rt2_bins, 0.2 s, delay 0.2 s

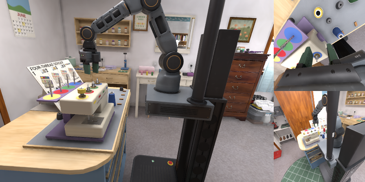R 491 50 258, -1 0 -100, -45 -89 0, 44. Base. Camera 179 744 406, 8 -94 -33, -99 -10 5

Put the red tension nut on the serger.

0 137 92 116 128 128 163 136 128 128 128
